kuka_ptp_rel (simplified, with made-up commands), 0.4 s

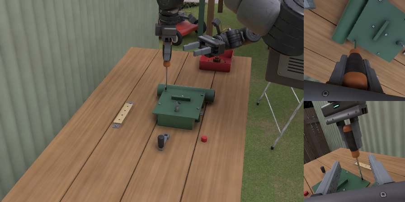R joints 62 53 -112 110 30 14 -120, 500 -123 192, 40 91 0, 91 -40 0, 54. L joints 112 -11 -127 80 -54 25 -141, 546 -18 199, 5 3 -100, -59 81 -1, 29. Torso joints 803. Base. Camera -108 1059 721, 48 -72 -49, -84 -55 -1

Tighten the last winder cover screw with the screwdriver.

R: PTP_REL {A1 0.00, A2 0.00, A3 -0.02, A4 0.13, A5 -0.01, A6 -0.12, A7 -0.11}
L: PTP_REL {A1 -2.55, A2 0.90, A3 5.65, A4 -3.21, A5 -8.46, A6 -0.66, A7 27.21}
L: GRIP(0.4)
